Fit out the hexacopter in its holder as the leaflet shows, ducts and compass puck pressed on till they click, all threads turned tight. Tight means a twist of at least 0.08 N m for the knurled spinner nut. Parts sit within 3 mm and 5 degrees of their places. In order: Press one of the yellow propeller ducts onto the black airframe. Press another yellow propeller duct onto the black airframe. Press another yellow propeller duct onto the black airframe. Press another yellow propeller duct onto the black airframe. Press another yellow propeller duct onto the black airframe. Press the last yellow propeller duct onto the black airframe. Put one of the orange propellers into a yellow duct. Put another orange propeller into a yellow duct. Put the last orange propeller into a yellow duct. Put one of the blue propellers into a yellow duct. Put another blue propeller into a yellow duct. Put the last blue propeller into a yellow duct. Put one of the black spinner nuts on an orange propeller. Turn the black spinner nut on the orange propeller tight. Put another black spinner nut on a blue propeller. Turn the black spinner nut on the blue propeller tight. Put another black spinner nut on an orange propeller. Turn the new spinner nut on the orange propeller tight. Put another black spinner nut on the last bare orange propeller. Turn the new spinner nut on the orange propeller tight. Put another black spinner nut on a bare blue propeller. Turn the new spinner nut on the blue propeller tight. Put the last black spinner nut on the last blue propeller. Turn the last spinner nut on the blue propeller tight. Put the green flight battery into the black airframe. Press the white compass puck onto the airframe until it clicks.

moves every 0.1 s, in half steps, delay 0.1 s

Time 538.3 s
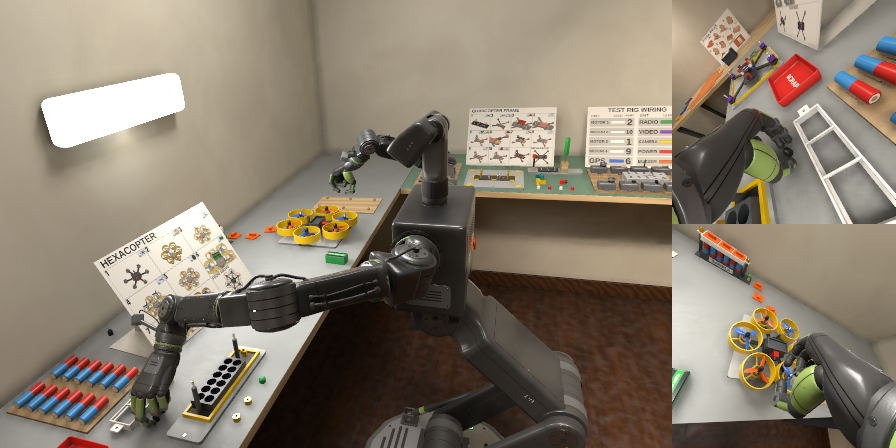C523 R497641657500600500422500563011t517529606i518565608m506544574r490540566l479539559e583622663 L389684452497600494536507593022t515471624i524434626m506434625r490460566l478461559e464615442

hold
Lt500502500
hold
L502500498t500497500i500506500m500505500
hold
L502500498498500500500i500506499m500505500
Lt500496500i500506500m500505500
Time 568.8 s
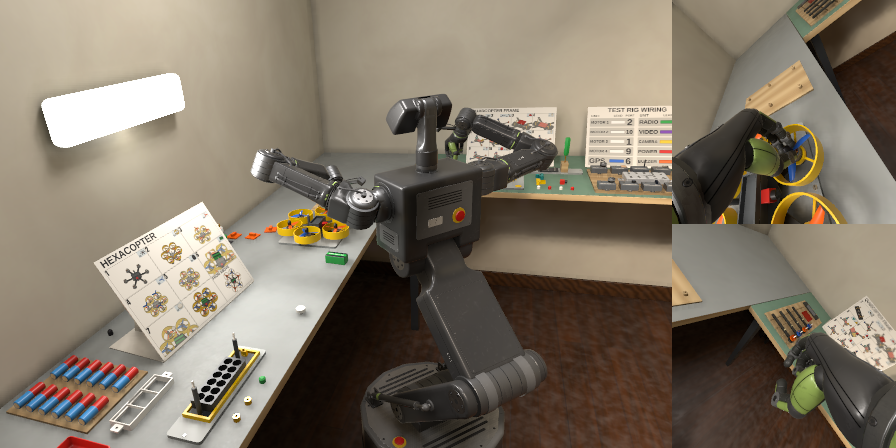C523 R608641727500600500489500599011t517529606i518565608m506544574r490540566l479539559e673622671 L495672688500600506489506401004t521463624i526442626m506446626r491460560l479460554e441597610

L500496498500404500500t497507500i499494499m500492499r500500502l500500502
L504496501500392500500t496506500i498495499m500493500
L504498501500388502500t496502500i498497499m500496500r500500502
L504502499500386502500t497500500i499500500r500500502l500500502e591490592
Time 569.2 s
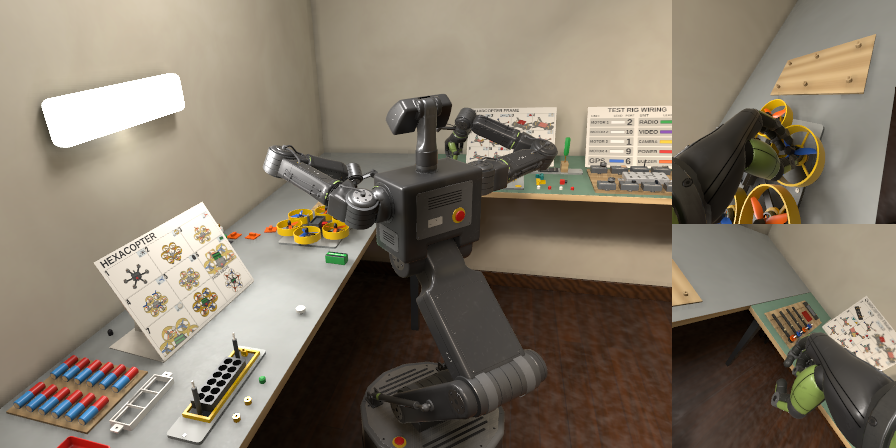C523 R608641727500600500489500599011t517529606i518565608m506544574r490540566l479539559e673622671 L496672688497600505558505419017t518469624i525437625m506438625r491460562l478460556e449598623

L502502500500384502500
L500500500500382502500t499500500r500500502l500500502e583512568
L500500498498406502500t499500500r500500502
L500498498498454500500
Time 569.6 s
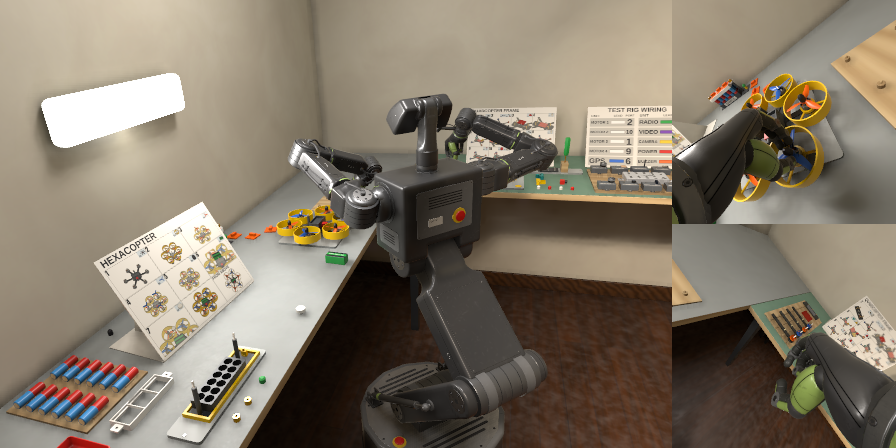C523 R608641727500600500489500599011t517529606i518565608m506544574r490540566l479539559e673622671 L496672689494600501599506490017t515469624i524437625m506437625r491460564l478460558e466599641

L500498498500486500500r499500502l501501501
hold
hold
L498500498500502500500t500495500i500504500m500504500
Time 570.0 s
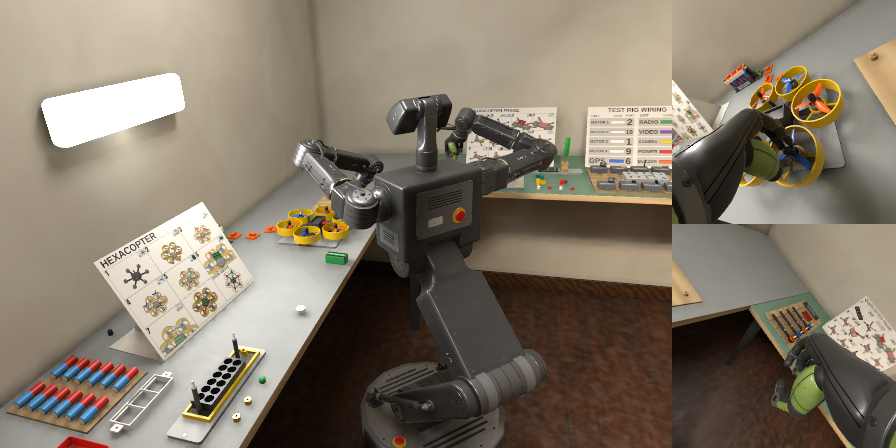C523 R607641727500600500489500599011t517529606i518565608m506544574r490540566l479539559e673623671 L496672689494600500600506503017t515469624i524437625m506437625r490460566l479461560e470600644

L499500496
L499500496500504500500t500495500i500505500m500504500
L498500498500514500500t500500499i500505500m500504500
L498500498500550498500t500501500i500506500m500504500
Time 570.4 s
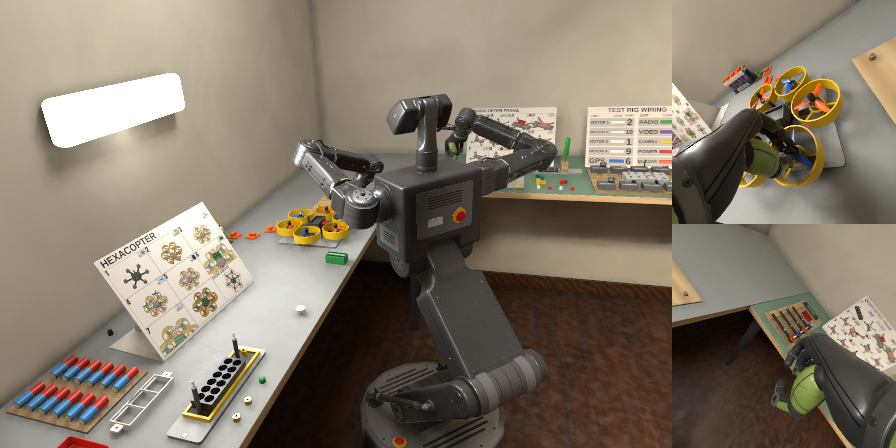C523 R608641727500600500489500599011t517529606i518565608m506544574r490540566l479539559e673623671 L496672688493600500600507500009t515466625i524441626m506442625r490460566l479461560e470600643

L497500495500586498500m500505500
L497502495500608498500t500496499i499502499m500500499
L499502496498614500500t501490497i499503498m500502498r500499498l500500498
L501500494498616500500t501486495i498506497m500503497r500500497e420498416
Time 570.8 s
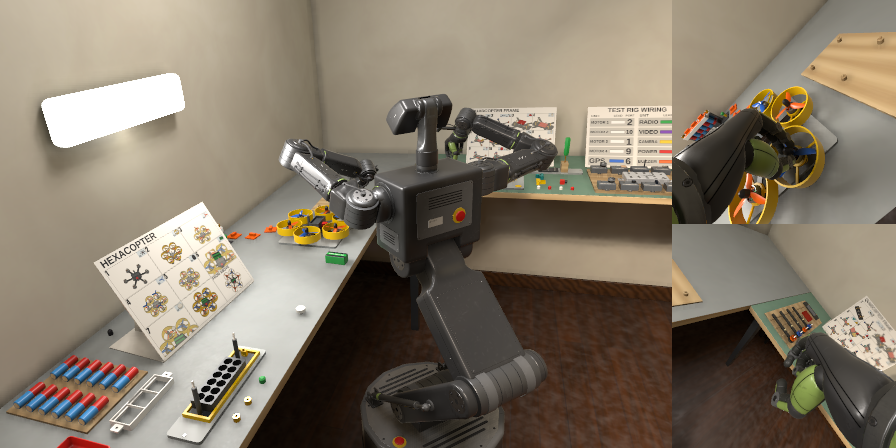C523 R607641727500600500489500599011t517529606i518565608m506544574r490540566l479539559e673623671 L496672689495600504579506439007t515466624i524444626m506445625r490460566l479461559e460597635

L499498494500614498500t501486496i498508497m500504498l501500497
L499496496502606498500i498509497r500500497
L499496496502594498500t499490497r500500497l501499497e454508428
L498496498500576498500t497491497i498511496r500500497
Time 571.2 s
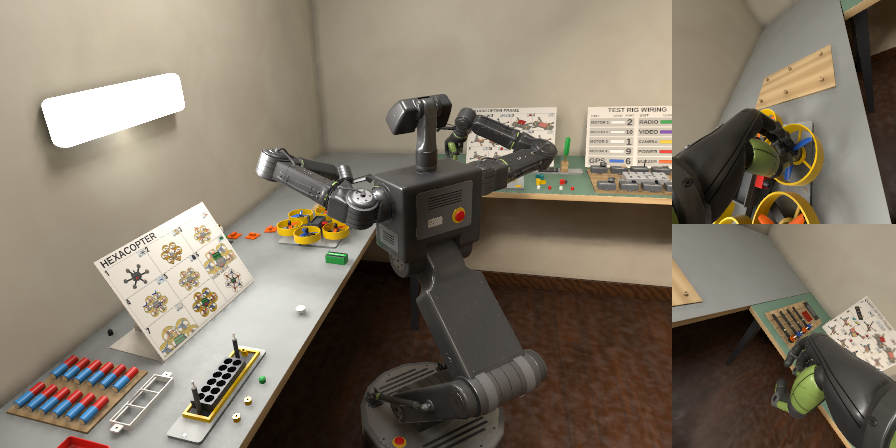C523 R607641727500600500489500599011t517529606i518565608m506544574r490540566l479539559e673623671 L496672688499600505510506401003t518462624i524442626m506447623r490460562l479461556e444599616

L498496498500540498500t495491497r500500497l500500498
L500496498502512498500m500501500r500499497l500500498
Lt497489496i497508497m500502499l500500498
hold
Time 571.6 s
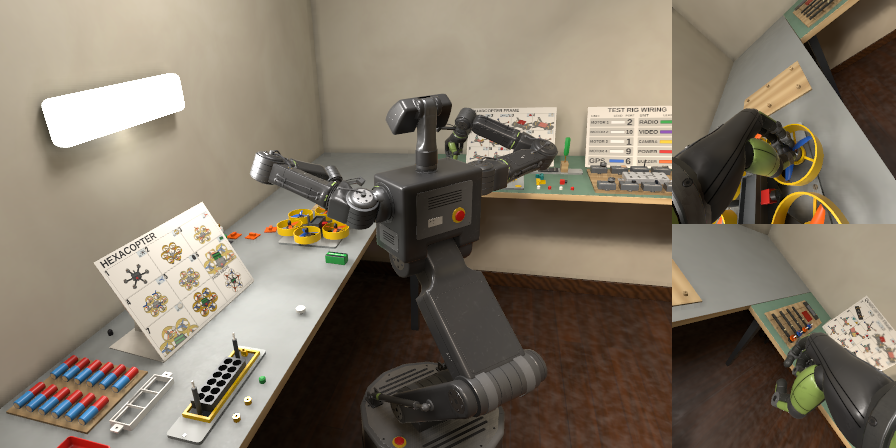C523 R608641727500600500489500599011t517529606i518565608m506544574r490540566l479539559e673622671 L496672688501600506484506401002t519462624i525443626m505448623r490460559l479460553e440598610

Lr500499498l500499498
hold
hold
L500496498i498509497r500499499l500499500
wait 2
L498496498500498500500t498494498i499506498m500501499
L498496498500488500500t500499500i500501500m500501500
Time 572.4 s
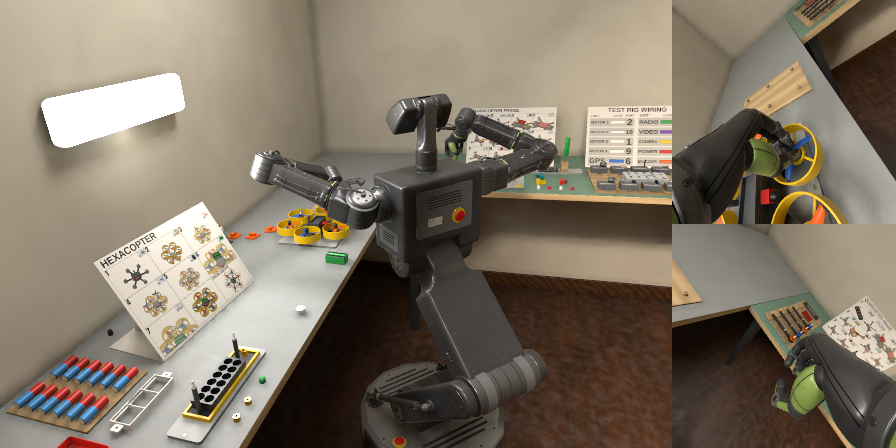C523 R607641727500600500489500599011t517529606i518565608m506544574r490540566l479539559e673622671 L496672688501600506484506401002t520461623i524442626m505448623r490458556l478458551e440599610

L498496498500454502500t500502500i500498500m500498500e504516523
L500494498500420502500t499504500i499496500m500496500
L502494498500398500500t499504500m500496500
L502496498502388500500
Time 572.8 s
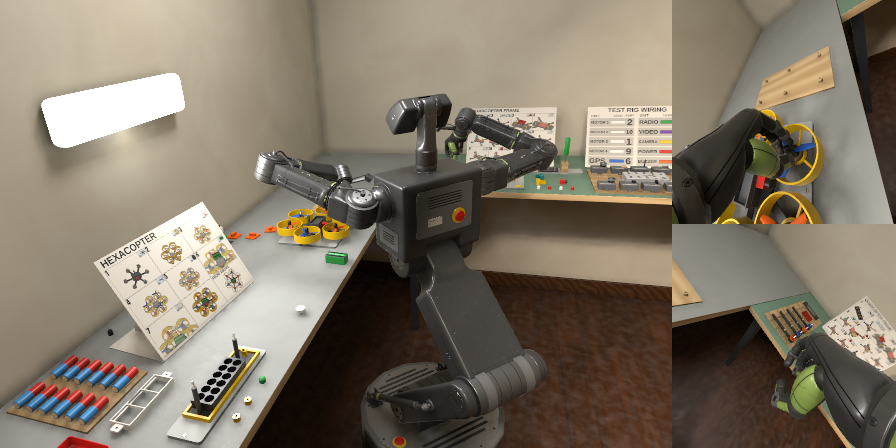C523 R607641727500600500489500599011t517529606i518565608m506544574r490540566l479539559e673622671 L496672688499600505526505404008t520465624i524438626m505445623r490458556l478458551e442601615

L502500500500384502500t500501500i500499500e587486598
L502502500500382502500t499500500m500497500r500501502l500501501e595490591
L500500500499384504500t498501500i500499499m500497500r500501504l500500503
L500500498500386502500m500497500r500501504
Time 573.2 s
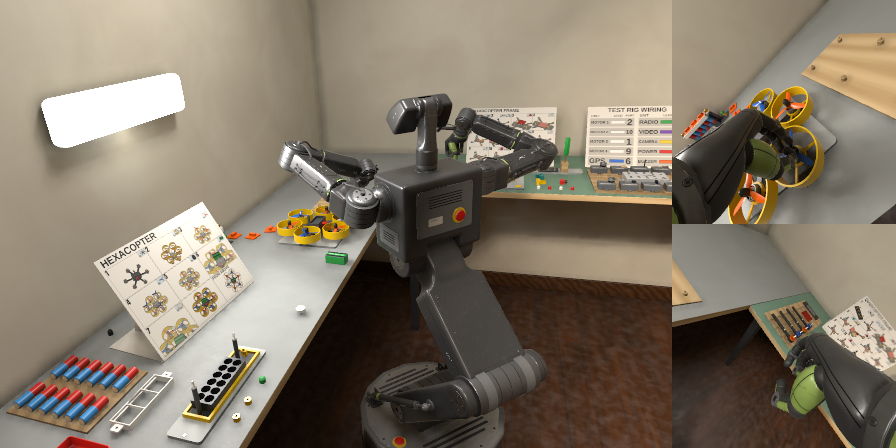C523 R608641727500600500490500599011t517529606i518565608m506544574r490540566l479539559e673622671 L496672689495600503591506459012t519466624i524437626m505442624r490459557l478459552e459598635

L501500496500424502500m500499501l500500502
L501500496498470502500t499501500m501499501r500500502l500500502
Lr500500502
Li500501500l500501501
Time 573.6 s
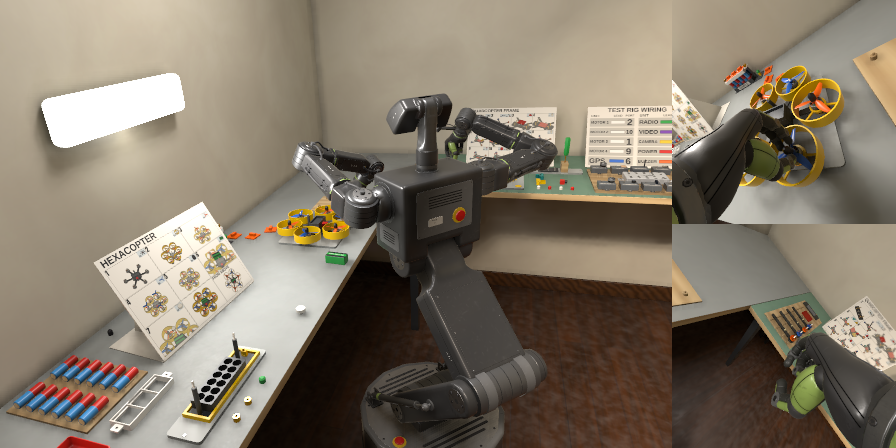C523 R607641727500600500489500599011t517529606i518565608m506544574r490540566l479539559e673622671 L497672688494600500600506503014t517467624i524436625m506439625r490459561l478459555e469602644

L498498498
Ll501501500
L498498500
L496500499l501501501
hold
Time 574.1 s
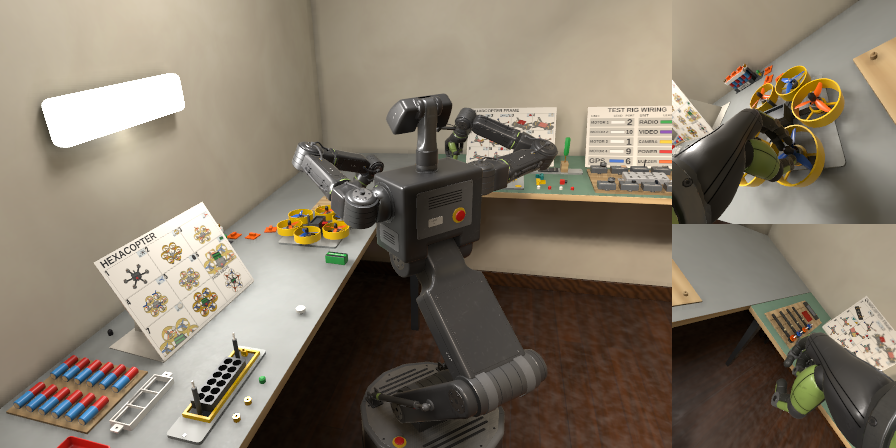C523 R608641727500600500489500599011t517529606i518565608m506544574r490540566l479539559e673622671 L496672689493600499600507502015t517468624i524437625m506439625r490459562l478460556e469602644

hold
hold
L500500498t498498501i500502501m500502501r500501504l500500503
L500500498500502498500t498497501i500504501m500504501
L500500498500504498500t499496500i500505500m500504500
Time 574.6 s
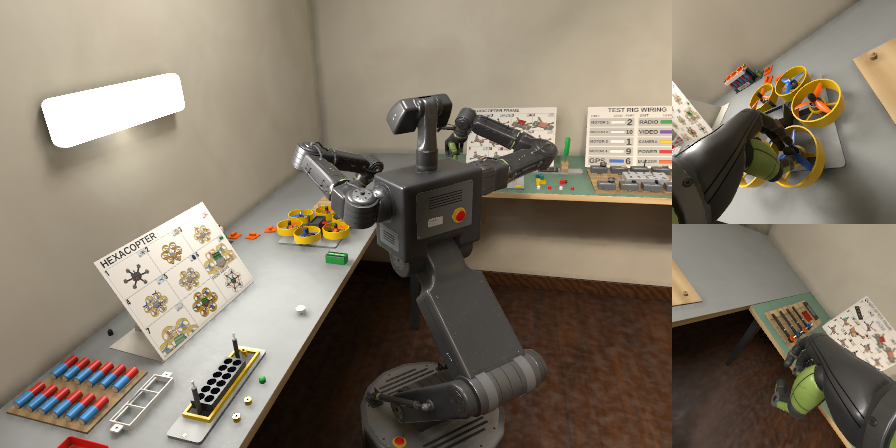C523 R608641727500600500489500599011t517529606i518565608m506544574r490540566l479539559e673622671 L496672689493600499600507502014t516468624i524438625m506440625r490460563l479461557e469602644

L500502498500512498500t500496500i500508499m500506500
L500502498500548498500t500499500i500509499m500505500
L499502496500588500500m500500499e455474459
L499502496500610498500t500494498i499502499m500502498
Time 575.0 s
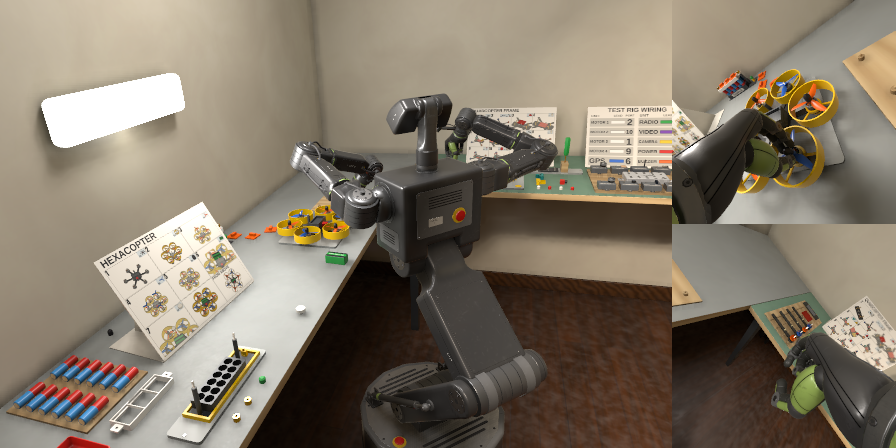C523 R608641727500600500489500599011t517529606i518565608m506544574r490540566l479539559e673622671 L496672689494600501599506486007t515467625i524444626m506445626r490460566l478461559e466601642

L499502496498616498500t501487496i499502498m500504498r500499498l500500499
L499502494500616498500t501483494i498506497m499506497r500500497l501500497
L500498500502454500500i498508497m499506498e535500533
L500496502t498485495i498509496r500500497l501499497
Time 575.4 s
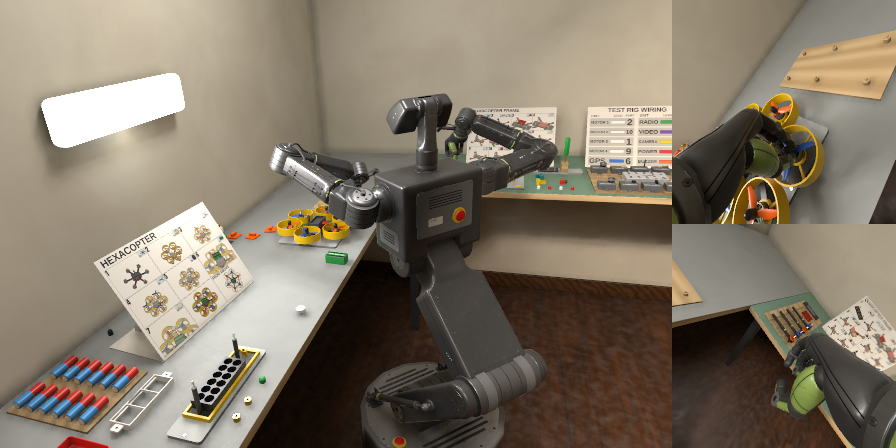C523 R608641727500600500489500599011t517529606i518565608m506544574r490540566l479539559e673622671 L496672688497600504556505417004t517464624i524443626m506447624r490460565l479461558e450598626

Lt501486495r500500497
L500496500t505487496i498509497m500504498r500500497l500500498
Lr500500497l500500498
L498494500502492500500t503494498i499505498m500502499r500500499l500500499
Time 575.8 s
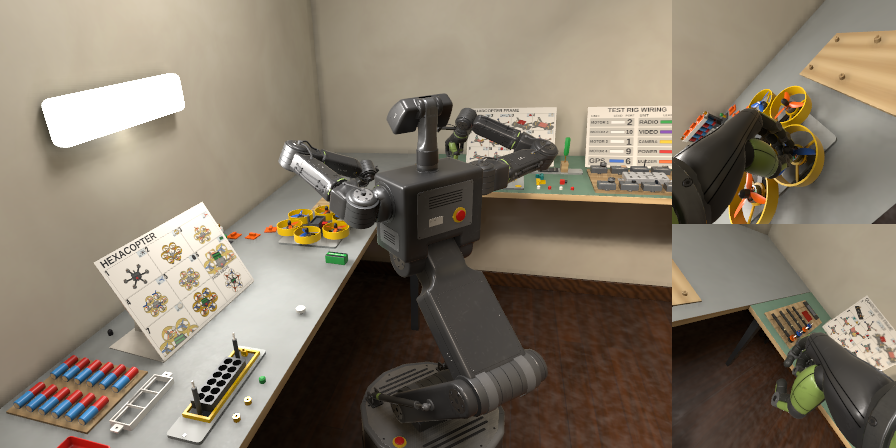C523 R608641727500600500489500599011t517529606i518565608m506544574r490540566l479539559e673622671 L496672688495600503584506447001t512463624i525443626m505450623r491460561l479460555e459598635

L500494498502478500500t499500500i500500499m500499501r500500502l500500501
L500494498500456500500t499502500i500498500m500496501r500500502
L500494500500434500500t499504500i499496500m500495500
L500494500500434500500t501507500i500493500m500489500r500500501l500500502
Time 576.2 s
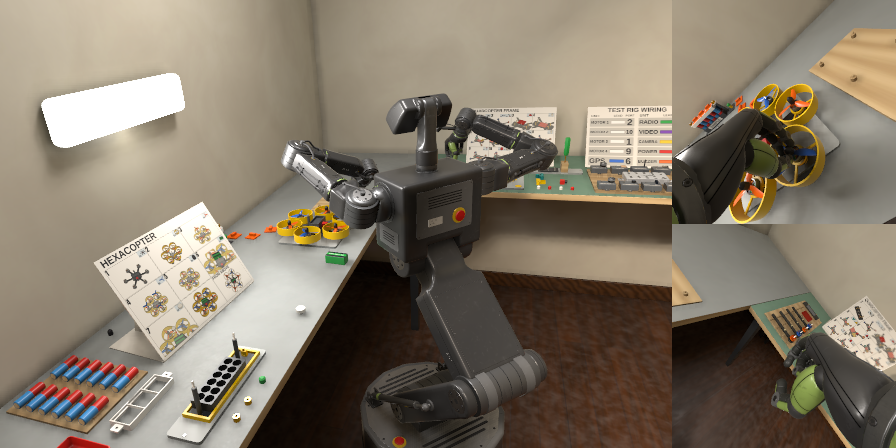C523 R608641727500600500489500599011t517529606i518565608m506544574r490540566l479539559e673622671 L496672688495600502592506462005t511465624i525442625m505448624r491460561l479460555e462599638

L500492498500448500500t503506500i499494500m500488501r500500502e530504522
L500492498500468500500t503503500i499497500m501490501r499500503e524492513
L498496498500486500500m501497501l500500502e513492505
Lr500500502
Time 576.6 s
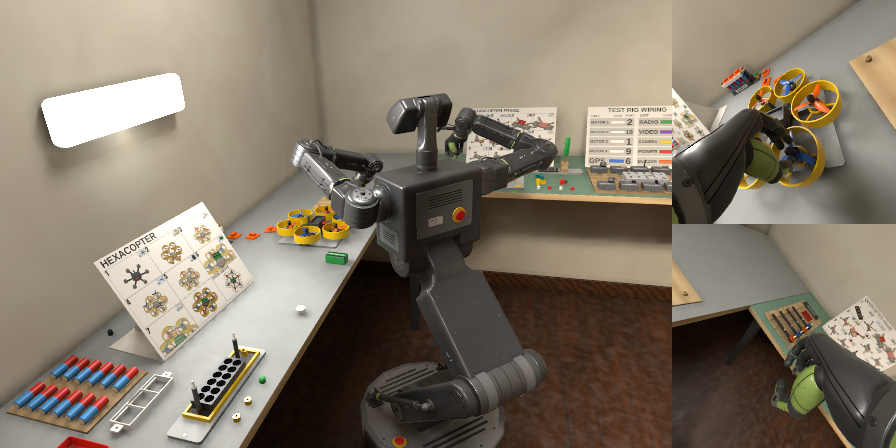C523 R608641727500600500489500599011t517529606i518565608m506544574r490540566l479539559e673622671 L496671689494600500600506501021t514471624i524436625m506435625r490460563l479460557e469599643

hold
hold
L500502500500502500500t501496500i500505500m500505500r500500501l501501501
L500506500500504500500
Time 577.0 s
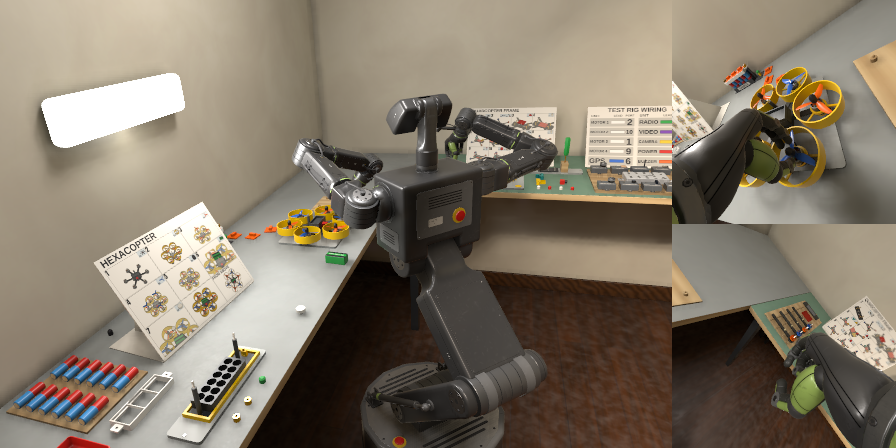C523 R608641727500600500489500599011t517529606i518565608m506544574r490540566l479539559e673622671 L496671689494600500600506503021t514471624i524436625m506435625r490460565l478460558e470599643

L500506500500504500500i500505500m500505500
L498502498502512500500t500497501i500506500m500505500
L499498496502548498500t500497501i500505500m500505500
L499498496500588498500t500496500i500506500m500506500
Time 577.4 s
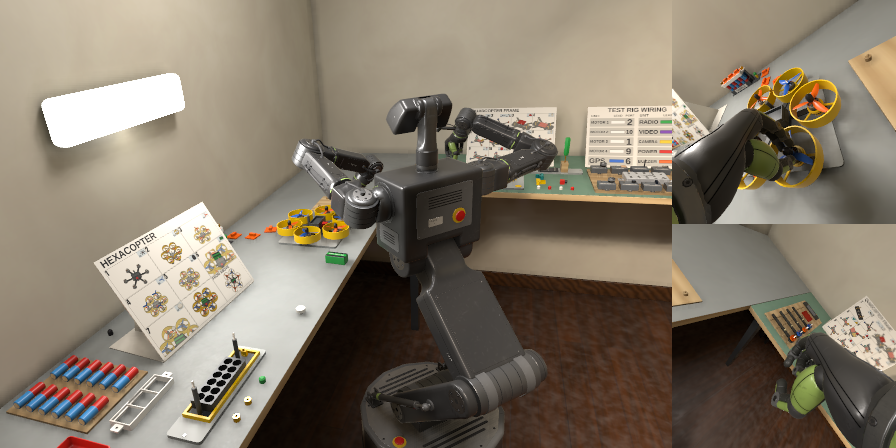C523 R608641727500600500489500599011t517529606i518565608m506544574r490540566l479539559e673622671 L496672689494600501600506493009t515467625i524443626m506442626r490460566l479461559e467598641

L497500495500608500500i500502499m500502499
L499500496500614500500t501491497i499504498m500503498r500499498l500500499
L501498496500614500500t501486495i498506497m500504497r500500497l500500497e420498416
L499498496502614500500t499485495i498508497
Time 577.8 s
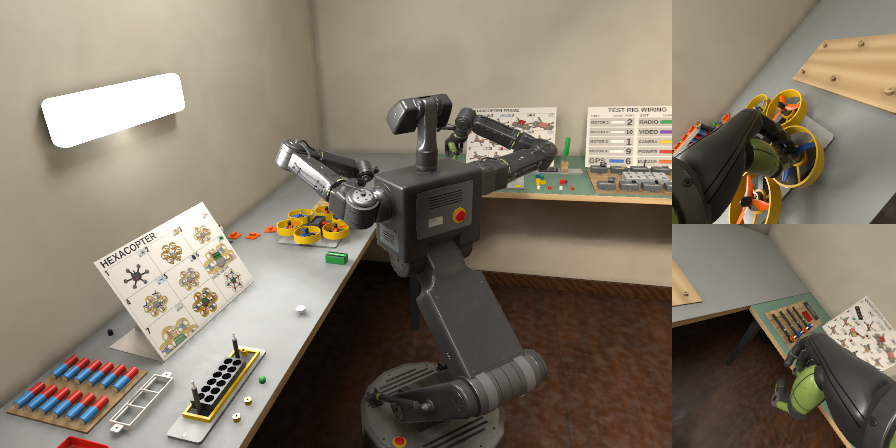C523 R607641727500600500489500599011t517529606i518565608m506544574r490540566l479539559e673622671 L496672689496600504571506430006t516465625i524444626m506445625r490460566l479461559e455597630

L499496496502602498500t497491497i498507498m500502499r500500497l501500497
L499496496500590498500i498508497r500500497e456508431
L498498498500574498500t496490496i498510496m500502499r500500497l501499498
L500498498502540498500t496489496i498511496m500503499r500500497l500500498
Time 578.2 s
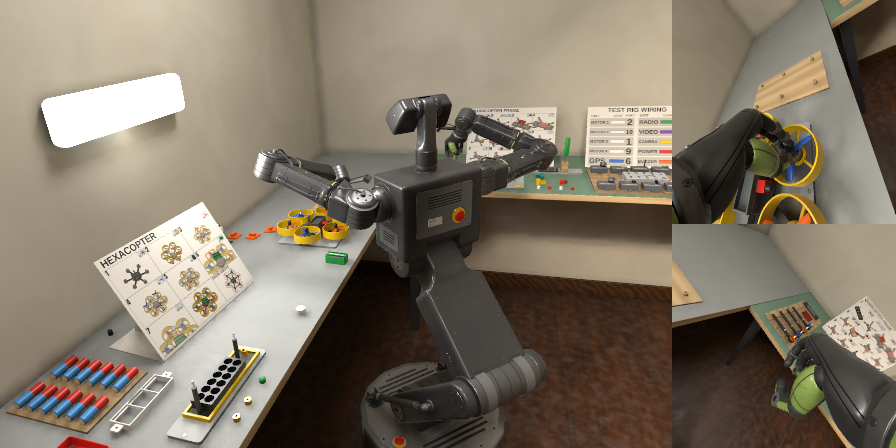C523 R607641727500600500489500599011t517529606i518565608m506544574r490540566l479539559e673622671 L496672688500600506501506400004t518463624i524442626m506446624r491460562l479461556e442598613

Lm500502499l500500498
Lt494489496r499499497l500500498
L500496498500500500500l500499498
hold
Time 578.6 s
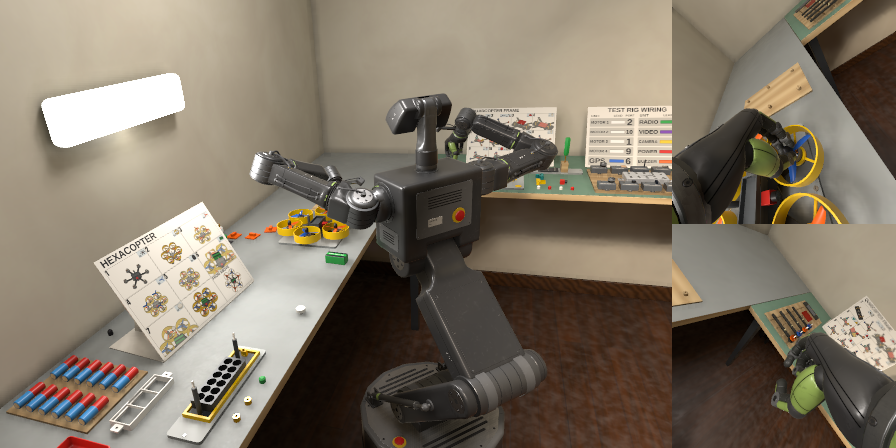C523 R608641727500600500489500599011t517529606i518565608m506544574r490540566l479539559e673622671 L496672688502600507484507402003t519463624i524443626m506447624r490460558l479460553e440599609

hold
Lt493489496m500501499r500499499l500499499
hold
L501496496
Lt493489496r500498499l500499500
hold
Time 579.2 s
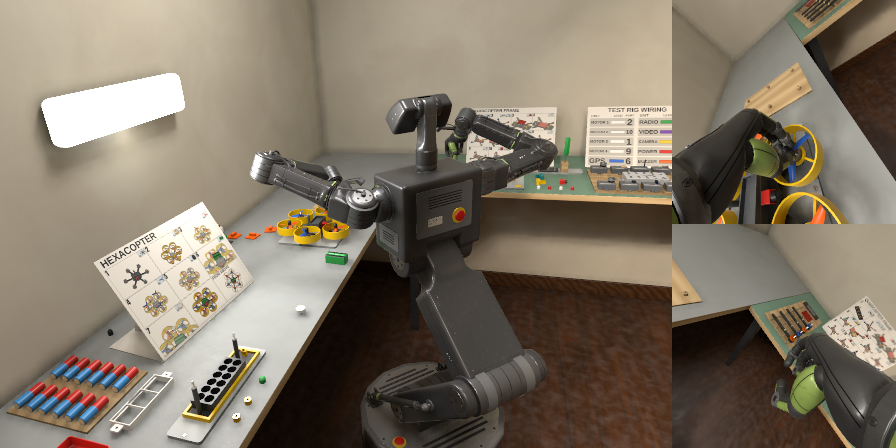C523 R608641727500600500489500599011t517529606i518565608m506544574r490540566l479539559e673622671 L496672688502600506484507402003t517462624i525443626m505446624r490458556l478458551e440599609

hold
L500496498500486500500t496494498i498506498
L498496498500468500500t500499500i500501500m500501500r500501500
L498496498500452500500t503502500i500498500m500499500
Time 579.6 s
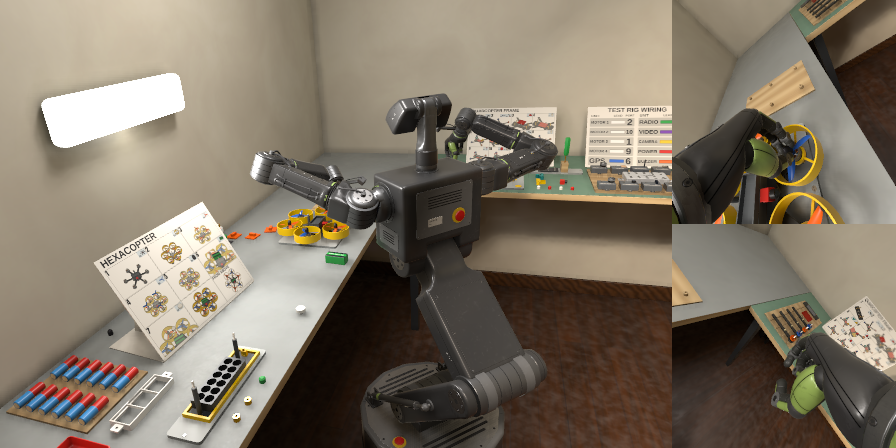C523 R607641727500600500489500599011t517529606i518565608m506544574r490540566l479539559e673622671 L496672688501600506492506401004t514463624i525443626m506445625r490457556l478458551e440599610

L500496498500444500500t503504500i500497500m500496500e525490539
L500494498500450500500t501507500i500493499m500492500r500501502l500501501
L500492498500460500500t499506500i499494499m500491500l501502503
L500494498500478500500i499496499m500495500r500501505l501502506
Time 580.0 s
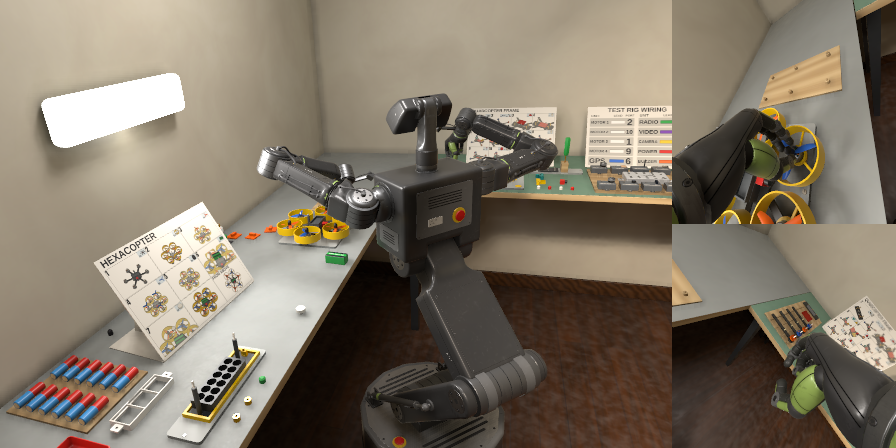C523 R608641727500600500489500599011t517529606i518565608m506544574r490540566l479539559e673622671 L496671688499600506529506404015t517468624i525437626m506439625r490459557l478459552e445597617

Lt499501500i499500500m501498500l500501504
hold
Lr500500502l500500502
Lr500500502
Lr500500502
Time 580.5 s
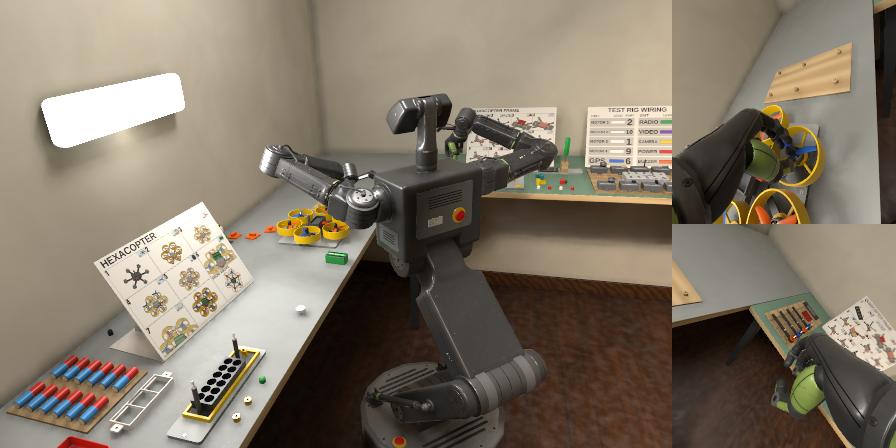C523 R607641727500600500489500599011t517529606i518565608m506544574r490540566l479539559e673622671 L496671688499600506535506406020t516471624i524436626m506436625r490459562l478460557e446597619

L498500498r500500502l501500501
Lr500500502
L498500498r500500502l500500501
L498500498l500501501
hold
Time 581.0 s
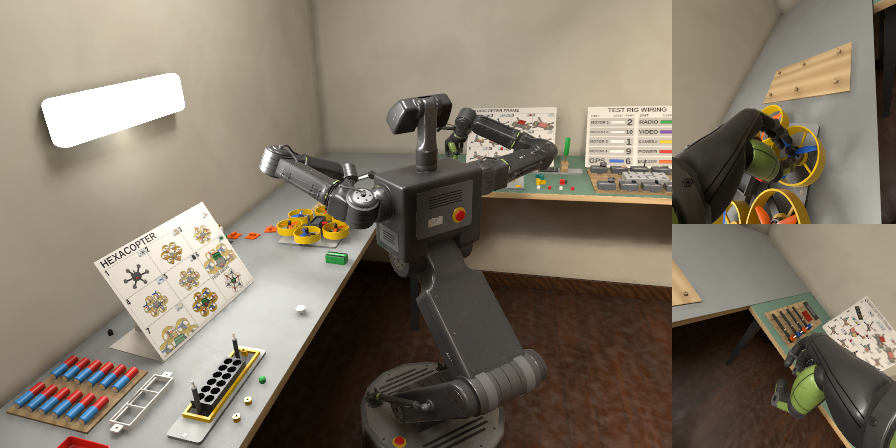C523 R608641727500600500489500599011t517529606i518565608m506544574r490540566l479539559e673622671 L496671688499600506535506406020t516471624i524436626m507436625r490459565l479460559e446597619

hold
L497474495
L491446492
L480424486496498499500
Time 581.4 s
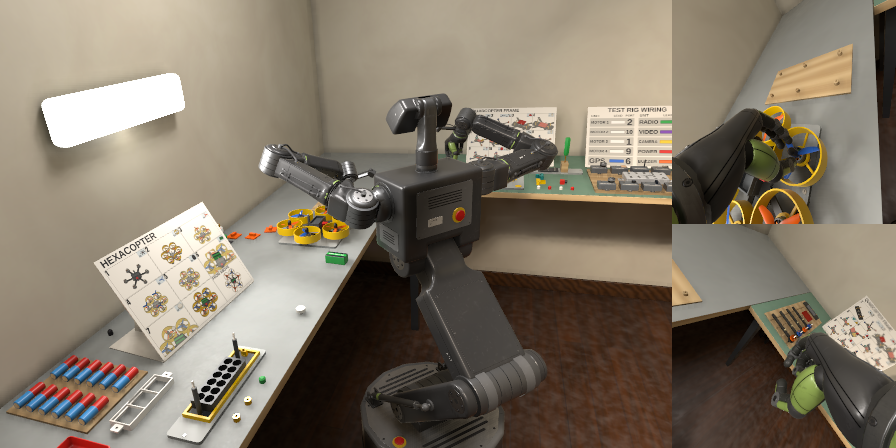C523 R608641727500600500489500599011t517529606i518565608m506544574r490540566l479539559e673622671 L495667688499600506535506406020t516471624i524436626m507436625r490459566l479461559e446596618

L469412480494500499500
L464410477494500499500
L464416477494500497500e491472441
L471434480
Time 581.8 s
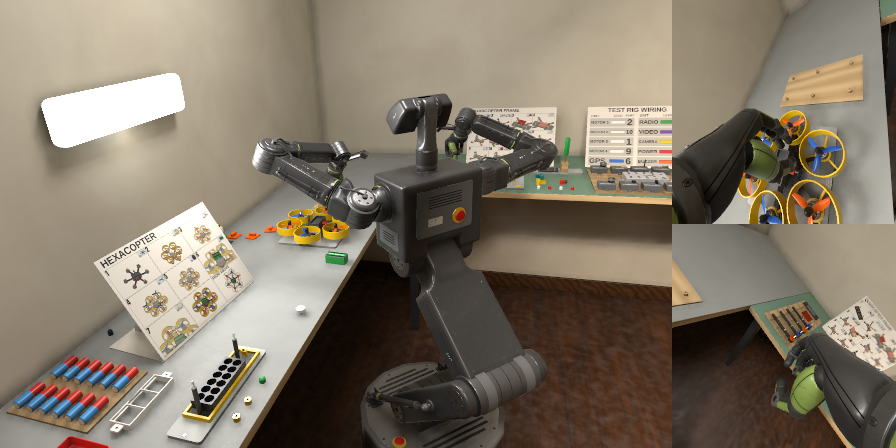C523 R608641727500600500489500599011t517529606i518565608m506544574r490540566l479539559e673622671 L489649684499600502535503406020t516471624i524436626m507436625r490459566l479461559e444589607

L478452486498500500500
L487474492498500500500
hold
hold
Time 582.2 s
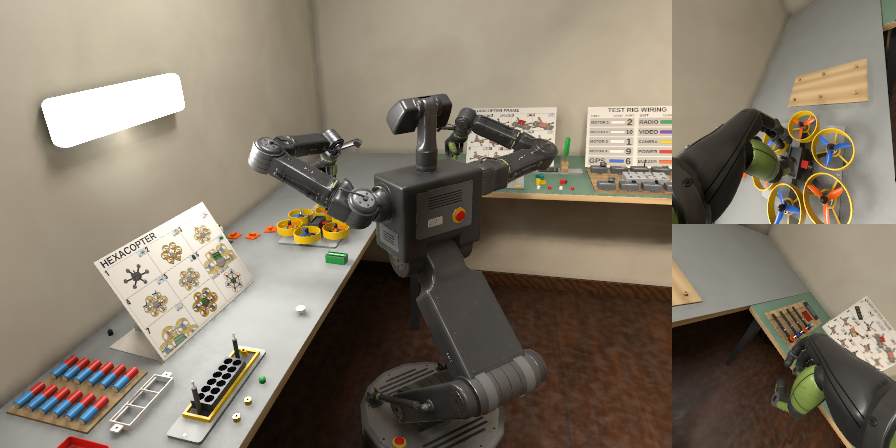C523 R608641727500600500489500599011t517529606i518565608m506544574r490540566l479539559e673622671 L485641681501600501535501406020t516471624i524436626m507436625r490459566l479461559e442586599

hold
Lt499501501i500498501m500501500
Lt499510502i499488502m499507496
Lt499524502i497473502m499520476
Lt500534499i493466498m499520459
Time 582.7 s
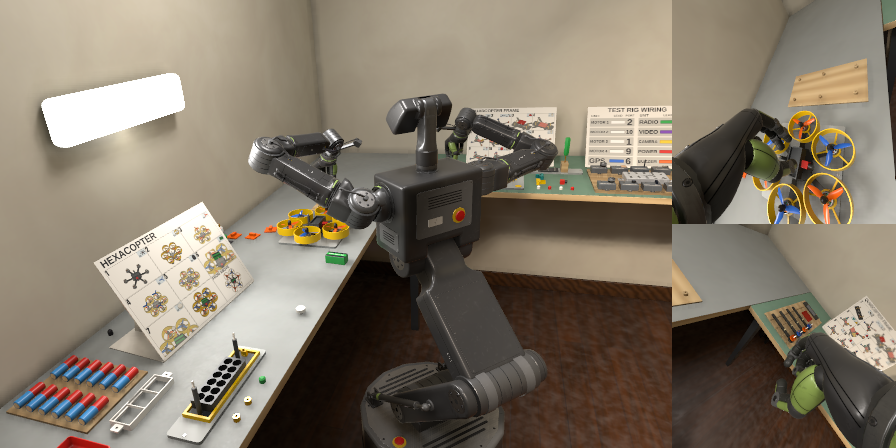C523 R608641727500600500489500599011t517529606i518565608m506544574r490540566l479539559e673622671 L485641682500600501535501406027t515477626i523427628m506441622r490459566l479461559e443586599

Lt501531497i493473496m501510461
Li495486496m501501479
Lt500508498m501501493
Lm500500495
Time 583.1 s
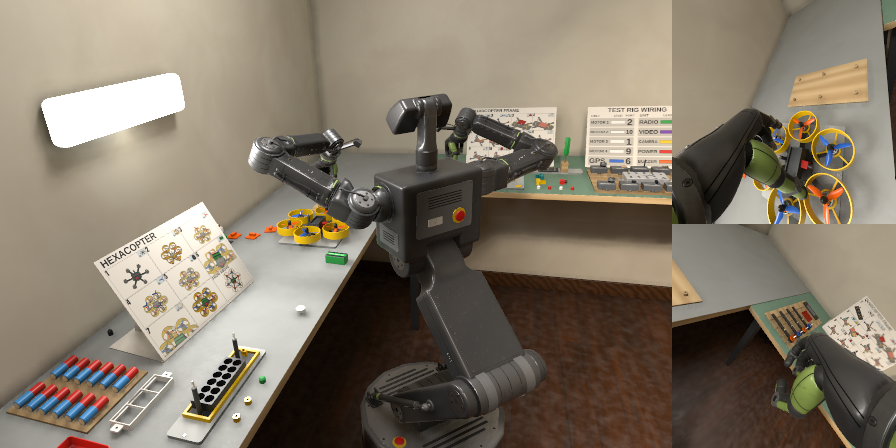C523 R608641727500600500489500599011t517529606i518565608m506544574r490540566l479539559e673622671 L485641682500600501535501406070t516511623i516396624m506457578r490459566l479461559e443586599

Lm500499496
hold
L502500498500500498500
L507502497499502494500
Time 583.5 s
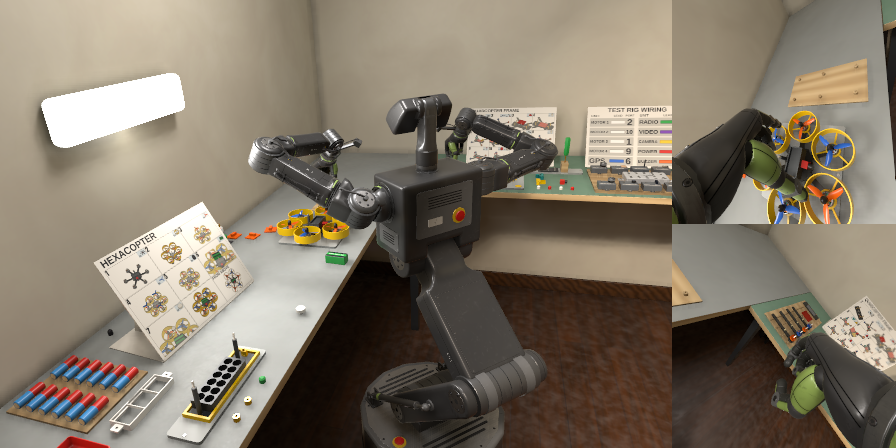C523 R608641727500600500489500599011t517529606i518565608m506544574r490540566l479539559e673622671 L485641682501600501535500406072t515512623i515395624m506456574r490459566l479461559e442586600

L513504496500502492500
L517506497498502487500
L523510498499504484500
L527510499500506480500
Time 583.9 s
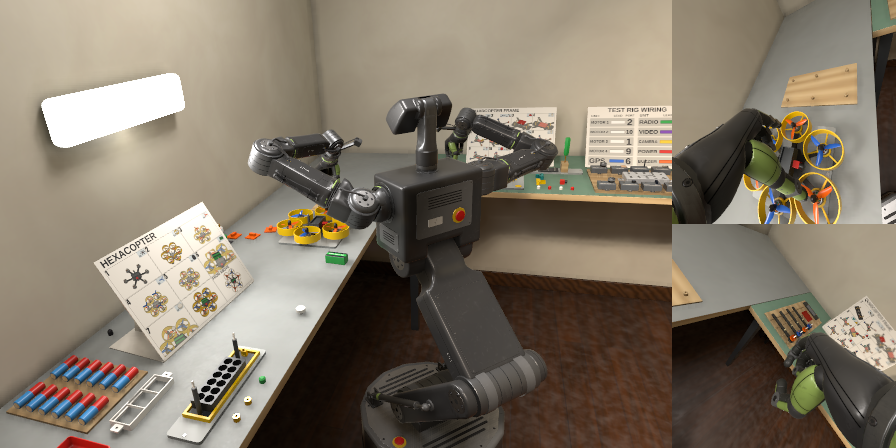C523 R608641727500600500489500599011t517529606i518565608m506544574r490540566l479539559e673622671 L489642681509600500533497406072t515512623i515395624m506456574r490459566l479461559e442587600

L531508498499506475500
L537506497500506469500e490516498
L541506498500504465500
L543504496501504464500
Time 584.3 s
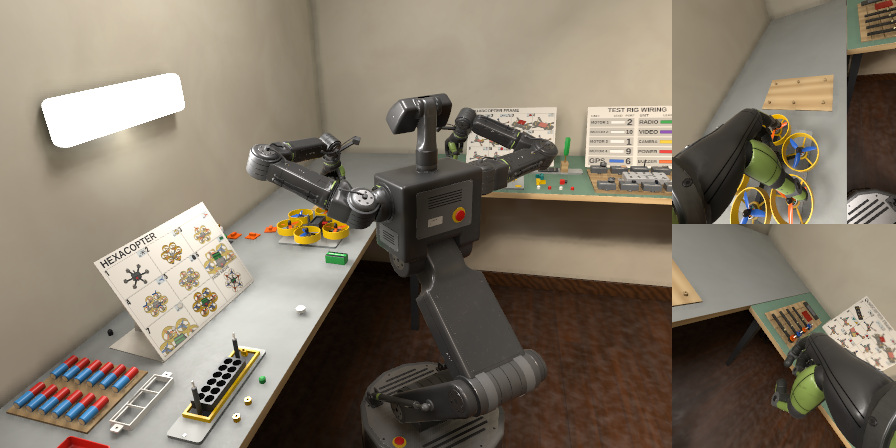C523 R608641727500600500489500599011t517529606i518565608m506544574r490540566l479539559e673622671 L498644682528596499527491404072t515512623i515395624m506456574r490459566l479461559e440591600

L547498497500504459500
L547490499500504457500
L547484499503502454500
L545478500504500448500e487532492
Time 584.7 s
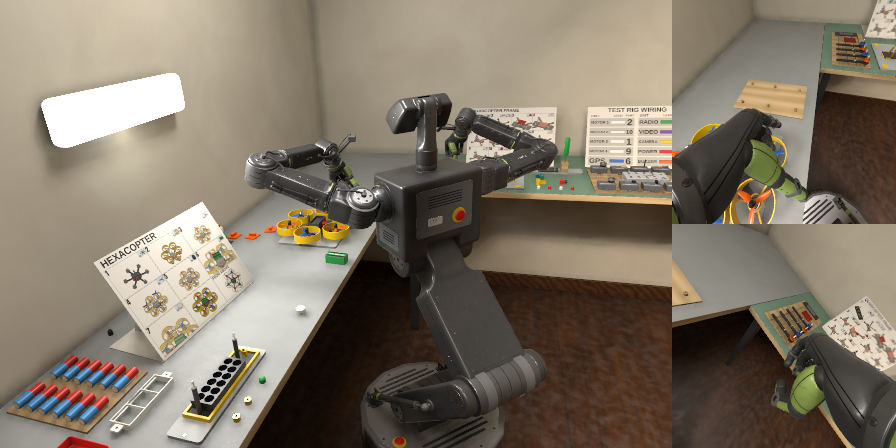C523 R608641727500600500489500599011t517529606i518565608m506544574r490540566l479539559e673622671 L509643682556583497521483404072t515512623i515395624m506456574r490459566l479461559e437598600

L538470503502496445500
L531460506502494443500
L524452511505492442500
L513444517506488438500
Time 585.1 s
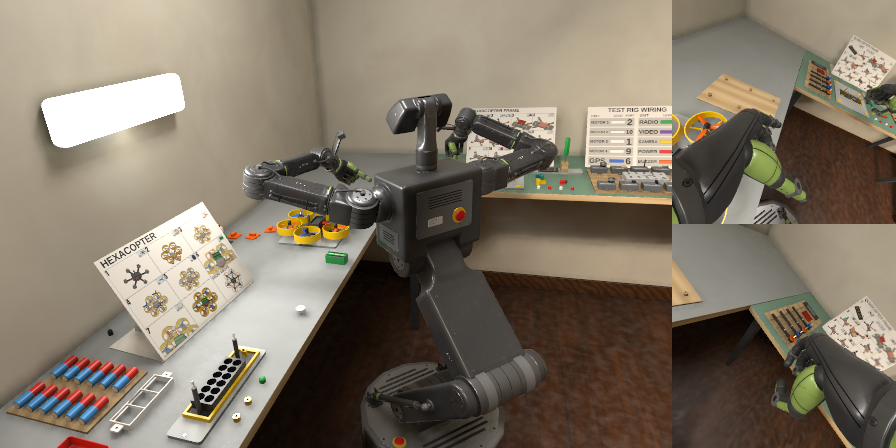C523 R608641727500600500489500599011t517529606i518565608m506544574r490540566l479539559e673622671 L519634683585552501515478404072t515512623i515395624m506456574r490459566l479461559e434605598

L500434522507484438500e490536488
L487426528511482439500e492530488
L473418534514480437500
L462408540518478438500
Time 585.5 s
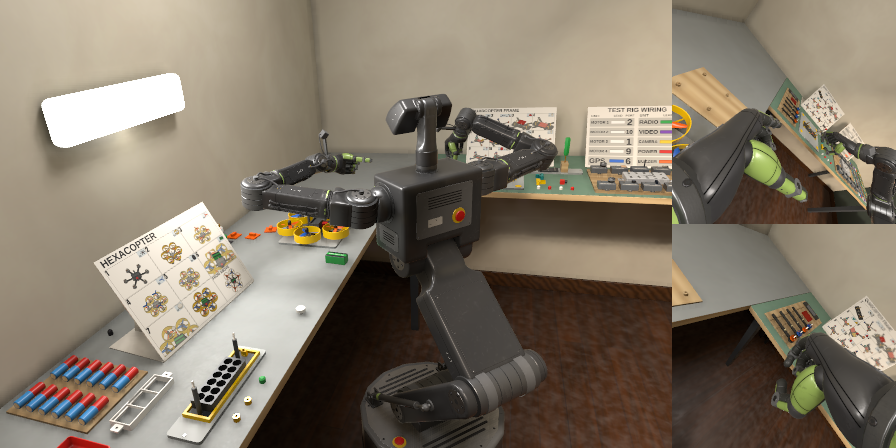C523 R608641727500600500489500599011t517529606i518565608m506544574r490540566l479539559e673623671 L518615691599501517517478404072t515512623i515395624m506456574r490459566l479461559e432616596

L452396540523476441500
L444380536529476440500
L442362530536478440500e508518532
L438346517544482441500e514512545
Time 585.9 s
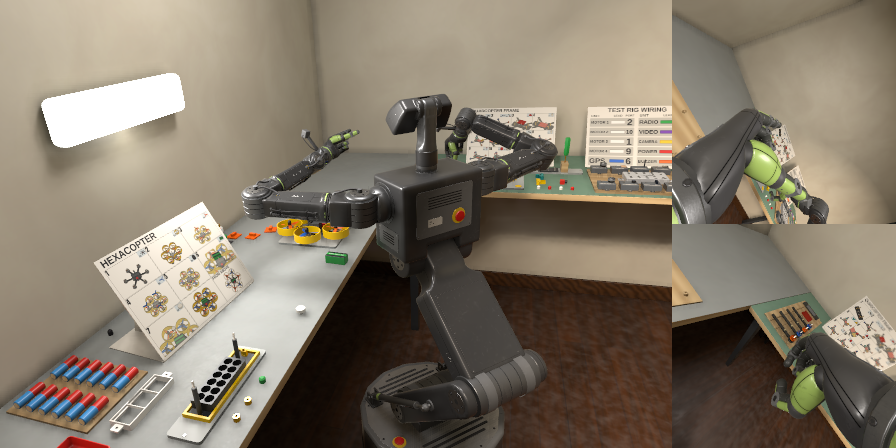C523 R607641727500600500489500599011t517529606i518565608m506544574r490540566l479539559e673622671 L507591699587459528525487404072t515512623i515395624m506456574r490459566l479461559e432621599

L436330496554486441500e518514556
L430320473563490436500e526514568
L422326447568496431500e533512575
L411340422574502428500
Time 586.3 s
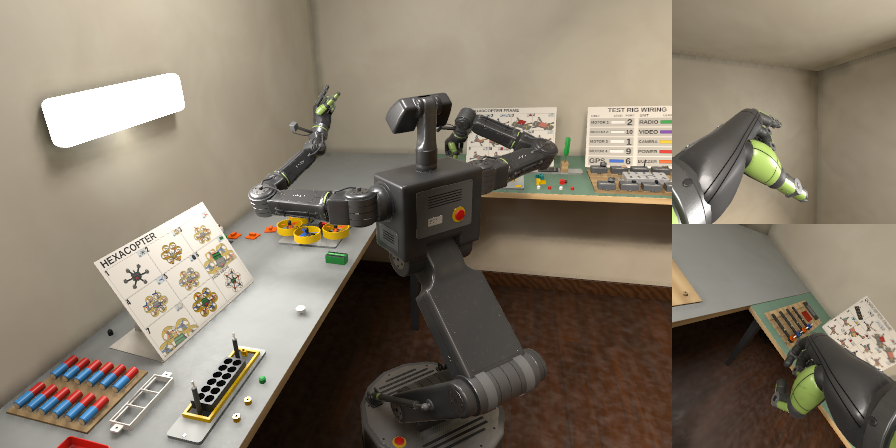C523 R608641727500600500490500599011t517529606i518565608m506544574r490540566l479539559e674622670 L491553696556417508533514407072t515512623i515395624m506456574r490459566l479461559e436624610

L397362399579506425500
L385396385583512424500
Re500498500 L378436381587518425500e566502582
L381474386593524430500e575494579
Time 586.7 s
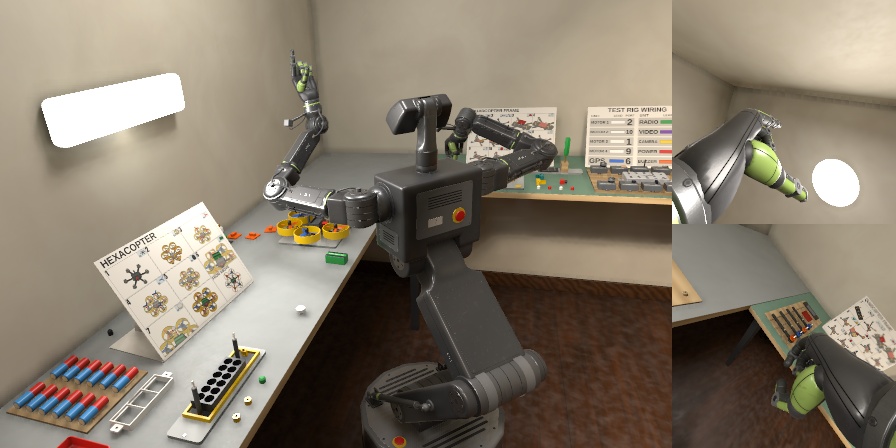C523 R608641727500600500489500599011t517529606i518565608m506544574r490540566l479539559e673622671 L465526672503413451545545423072t515512623i515395624m506456574r490459566l479461559e445626626

L392508401593526436500e581484578
L409532420594528442500e586474571
L427552444595526451500e590464564
L451562468593522458500e592454554
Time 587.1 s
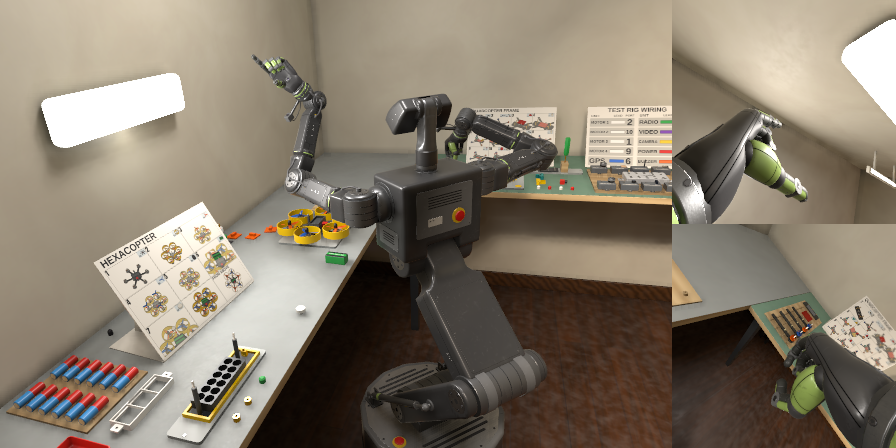C523 R608641727500600500489500599011t517529606i518565608m506544574r490540566l479539559e673622671 L440533651460473413559566453072t515512623i515395624m506456574r490459566l479461559e461623643

L471568491588518464500e590450543
L489566506584512467500e588448531
L498556510577510470500e581444521
L500546508572510473500e567444511
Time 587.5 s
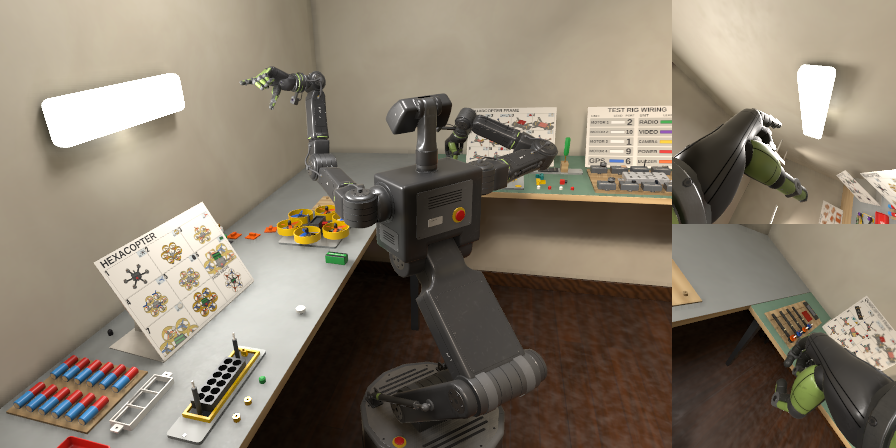C523 R608641727500600500489500599011t517529606i518565608m506544574r490540566l479539559e673622671 L434551651452542423574566490072t515512623i515395624m506456574r490459566l479461559e480613652

L491534502570510472500e553438500
L481520492568512472500e538434491
L474512485568514472500e530434483
L471506482568514472500e519436477
